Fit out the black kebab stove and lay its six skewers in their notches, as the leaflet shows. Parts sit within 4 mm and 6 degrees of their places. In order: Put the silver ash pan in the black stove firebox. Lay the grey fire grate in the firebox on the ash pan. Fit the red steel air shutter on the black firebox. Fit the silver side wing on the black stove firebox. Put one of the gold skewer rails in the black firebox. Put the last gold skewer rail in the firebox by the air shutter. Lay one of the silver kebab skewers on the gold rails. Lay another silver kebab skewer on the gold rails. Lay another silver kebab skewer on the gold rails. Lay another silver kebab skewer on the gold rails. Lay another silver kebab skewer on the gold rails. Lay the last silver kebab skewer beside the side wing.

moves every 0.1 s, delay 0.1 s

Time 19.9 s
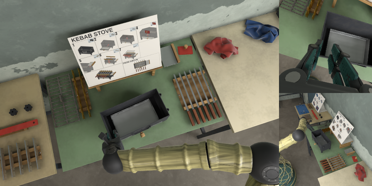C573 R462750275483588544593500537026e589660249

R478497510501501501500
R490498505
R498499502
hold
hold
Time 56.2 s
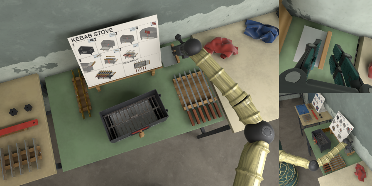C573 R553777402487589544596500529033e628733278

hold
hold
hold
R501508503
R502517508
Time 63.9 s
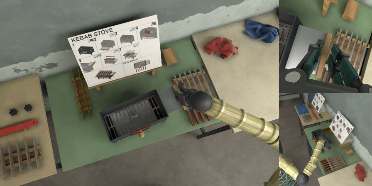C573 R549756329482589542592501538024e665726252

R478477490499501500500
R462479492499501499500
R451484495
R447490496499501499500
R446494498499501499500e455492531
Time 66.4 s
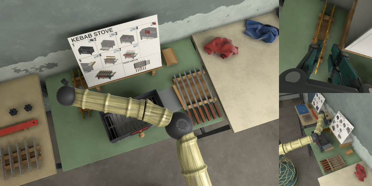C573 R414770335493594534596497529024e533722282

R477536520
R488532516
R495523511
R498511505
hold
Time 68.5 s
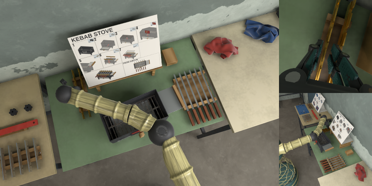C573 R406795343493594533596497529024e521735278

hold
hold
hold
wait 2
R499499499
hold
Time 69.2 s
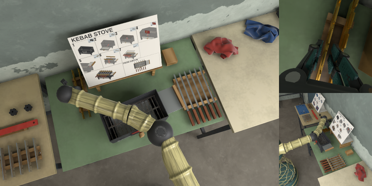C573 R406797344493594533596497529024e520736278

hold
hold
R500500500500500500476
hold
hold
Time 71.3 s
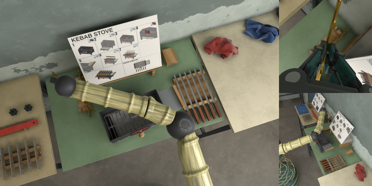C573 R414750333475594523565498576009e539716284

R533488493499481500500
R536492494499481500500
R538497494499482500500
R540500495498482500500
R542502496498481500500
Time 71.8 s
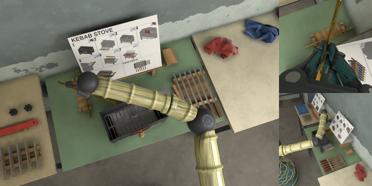C573 R435745329468594512531498595009e566718288

R543503496499481500500e540514503
R543505496499482499500
R543508496499482499500
R543508497499481500500
R543509497499481500500
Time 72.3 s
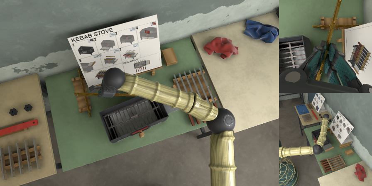C573 R458748327466594500496499600009e588725288

R541508497499482500500
R538508497499482500500e528512496
R534508497499483499500
R526507498499487499500
R516503499499492500500
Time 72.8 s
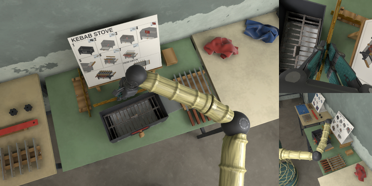C573 R477752325467594490467499594009e601729286

R508502499499496500500
hold
R500499500500500499500
hold
R499499498
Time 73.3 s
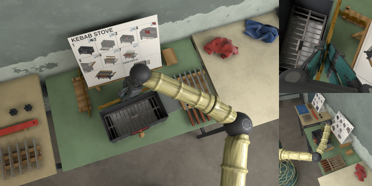C573 R480753325468594487462500592009e604730286

R500502495501500500500
R501505491
R501506491501500500500
R500507494
R499506498
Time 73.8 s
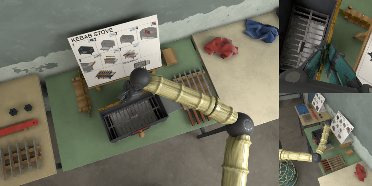C573 R480756322468594488462499592009e607731285

R499504500
R500502501
hold
R500500499
R499500498
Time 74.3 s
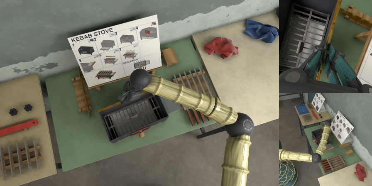C573 R480758322468594488462499593009e607732285

R500500497
R502500498
R502500500
R502500501
R500502501
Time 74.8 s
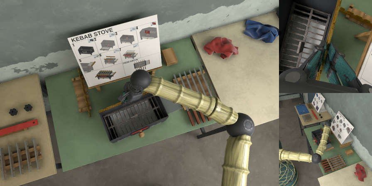C573 R481759322468594488462499592009e607732285

R498503500
R498504499
R499505499
R500504499
hold
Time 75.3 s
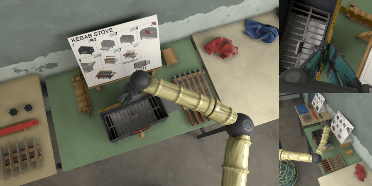C573 R480761322468594488462499592009e607733285

R500500499
hold
hold
R500501500500500500511
hold
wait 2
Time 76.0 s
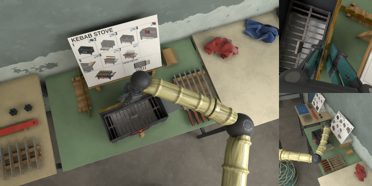C573 R480762322468594488462499592020e608733285

R499499499
hold
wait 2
R504488501500500500504e500499501
R507476502
R509470503500501499500
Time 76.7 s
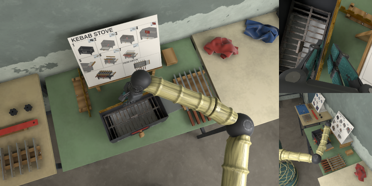C573 R482757323468594488462499592024e608732285

R507470504499503499500
R501475504498507497500
R495480503497512496500
R487486502496515495500
R480490502496517494500
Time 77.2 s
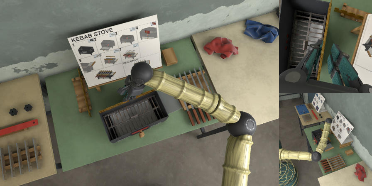C573 R481744325471595489478505597024e604724286

R474496502497518493500e470490505
R470499501498518494500e468494505
R466503501499518494500
R464506501500518494500
R462508501501518494500
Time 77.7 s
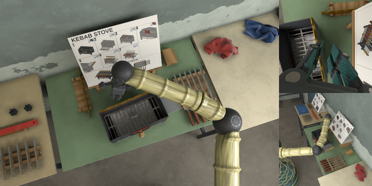C573 R464745326480598493513510599024e585719288

R461509501502518495500
R460511501502518495500
R460513502503518496500
R460514503504519496500e458498497
R462515503505519496500e458502496
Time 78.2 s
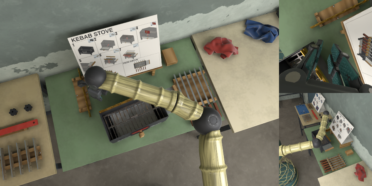C573 R445751327487599500544506590024e567716288

R463517504506518497500e460502495
R465518506506518498500e464499493
R468519507507518499500e465500493
R471520508508518499500
R474522510508517499500
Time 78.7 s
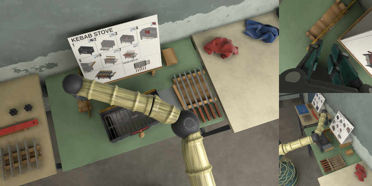C573 R426760330495599513572495569024e544716285

R478523512509517500500
R481525514510517501500
R485527516510517502500
R489529518510516503500
R493530518510514503500
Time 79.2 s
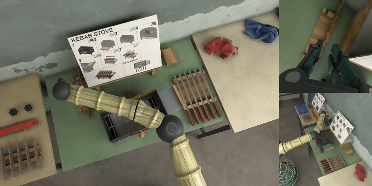C573 R415774337501596529591487540024e529719281

R497527515507509502500
R499522511504504501500
R501512506
hold
hold
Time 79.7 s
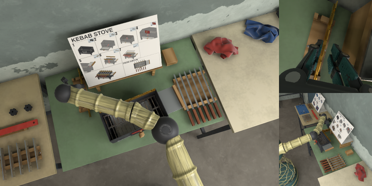C573 R414785343503593537595486528024e525725280

hold
R499509501
R499518502499499500500
R499522504
R500520506
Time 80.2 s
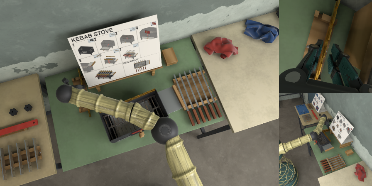C573 R414791344503593536595486529024e524729279

R500517506500500501500
R500514505
R501508504
hold
hold
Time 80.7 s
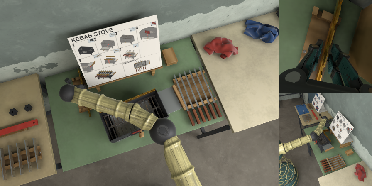C573 R414798347502593536595487529024e523732279

hold
R500500500500500500476
hold
hold
hold
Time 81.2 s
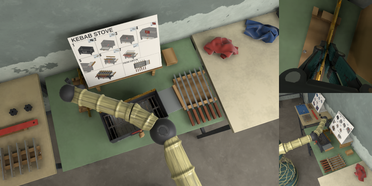C573 R414797346502593536595487529009e523732279

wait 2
R498488499
R497475498
R497461492500498500500e502484501
R499454486500495500500
R503451482500492500500
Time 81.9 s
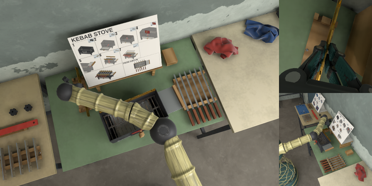C573 R413788345501593536594487530009e524728279

R506452477499490500500
R508454474498489500500
R509455472498487500500
R513457471498485500500
R517459470498484500500
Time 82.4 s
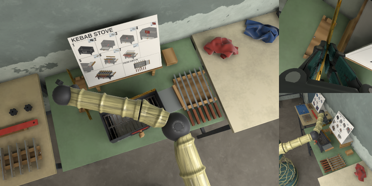C573 R416763333494593535587488548009e536714282

R520463470497483500500e533489506
R523467471497482500500e535493506
R527475474497482500500e540493505
R530480476497482501500e541496505
R532487478497481501500
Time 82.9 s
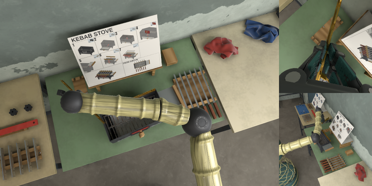C573 R428744317482594529567490574009e556707286

R534493481497481500500
R536498483497482500500
R538501484498482500500
R540505485498481500500
R541508486497481500500e545518499
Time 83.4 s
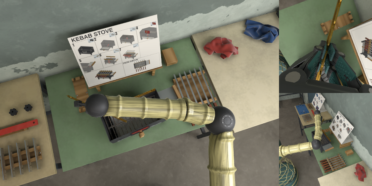C573 R447740307473595518537493592009e580710287

R541511487497481500500
R541513487497482500500
R541512485497482501500
R542512484498481501500
R541513484498481500500
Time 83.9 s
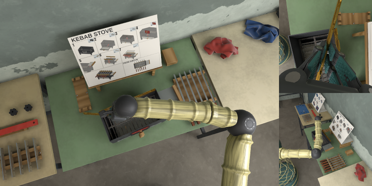C573 R469746300467594505503496600009e604718285

R539512483497482500500e536517490
R537510482497482500500
R534510481498483500500
R526507484498487500500
R517504488499491500500
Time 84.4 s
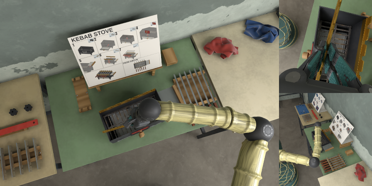C573 R490752291467594491470499595009e625726279

R508501494
hold
hold
hold
hold
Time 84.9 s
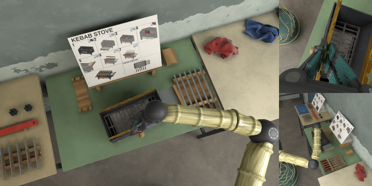C573 R495754288468594488462499593009e629727277

R501502496500499500500
R501505494
R501506495
R500505498499500499500
R499505499
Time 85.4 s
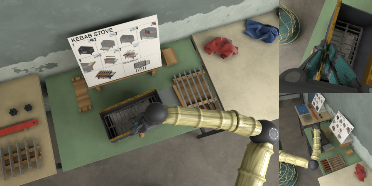C573 R495756286468594487461500592009e630728277

R500504500
R500502501
R500501501
R498501499
R498500497
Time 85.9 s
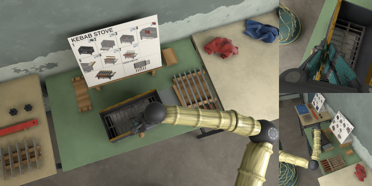C573 R495758286469594486462501592009e629728277

R500500497
R501500497
R501500499
R501501501
R501502501
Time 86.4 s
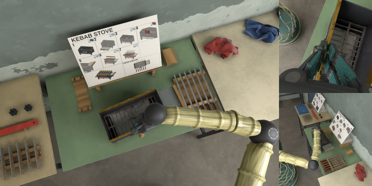C573 R495759286469594486461500592009e630729277

R499503500
R499504499
R499504499
R500503500
R500502500
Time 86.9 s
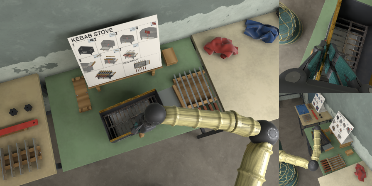C573 R495761286469594486461500592009e630729277

hold
hold
R499501499500500500511
Re499505501
hold
hold
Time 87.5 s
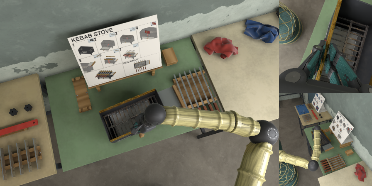C573 R495761286469594487461500592020e630730277

hold
hold
hold
R503489501
R507477503
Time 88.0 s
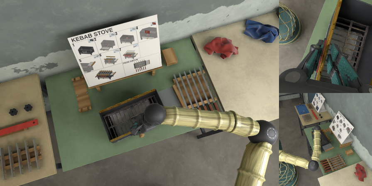C573 R496760286469594487462500592020e630730277

R511470504500501500500
R513469505500503500500
R515474505500508501500
R518481504501513501500e518495490
R522488504501516500500e524497487
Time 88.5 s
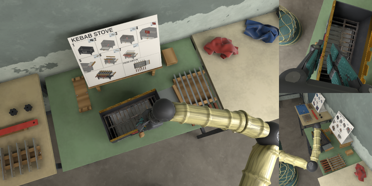C573 R502747288467594490470500595020e635725274

R525493504500518500500e526499485
R528497503500519501500
R530500503501518501500
R532503503501518501500
R532506502500518501500
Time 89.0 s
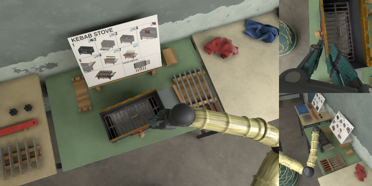C573 R520745291464593504507498600020e653724262

R533509502500518501500
R534510503501518500500
R534512502501518500500
R534513502500518501500
R534514503500519501500
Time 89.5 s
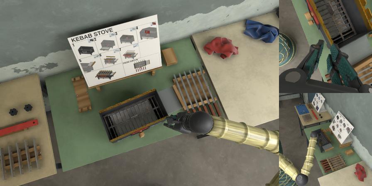C573 R538751292466592517541498591020e670726247

R534515503500519500500
R533516503501518500500
R532517502501518501500
R530518503500518501500
R529519504500518500500
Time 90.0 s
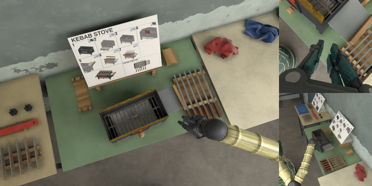C573 R557760294472591529570499571020e682728232

R527521505501518500500
R525522505501519501500
R522522506501519501500
R518524507500518500500
R514527509500517500500
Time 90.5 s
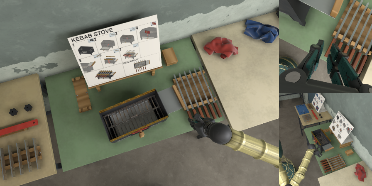C573 R569771297481591538589500546020e687730223

R510527509501514500500
R504523508501509500500
R500518507500505500500
R499510505
R499503501
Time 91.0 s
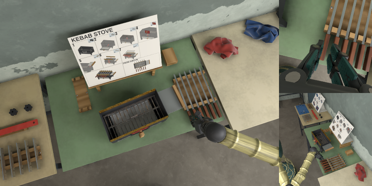C573 R573784302488591540596500528020e687731224

hold
hold
hold
R499499500
hold
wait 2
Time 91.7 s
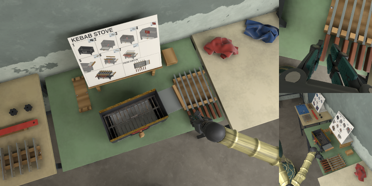C573 R572784302488591540596500528020e687731224

R499508506501499500500
R498516512
R497519512
R497518509
R497514507
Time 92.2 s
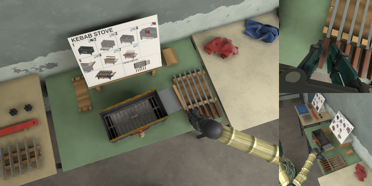C573 R572791306488590541596500529020e685732227

R498512506
R499507503
hold
hold
hold
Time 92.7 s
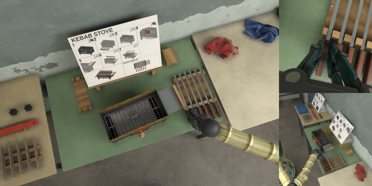C573 R571795308488590541596500529020e684732229

R499500500500500500480
hold
hold
hold
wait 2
R500488499
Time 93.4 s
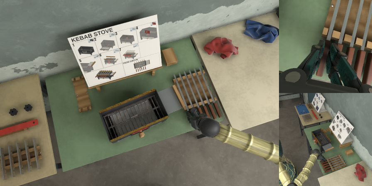C573 R571795309488590541596500529016e684732229

R500475499
R500461499
R500453498
R500449496
R499448493501499500500
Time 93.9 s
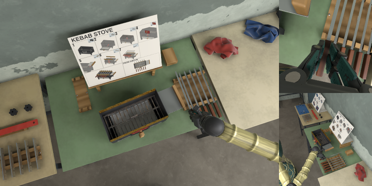C573 R571780308487590541596500529016e685731228

R495450488
R489453484500499500500
R478460481
R468469478500499499500e483497527
R460477477500499499500e476498534
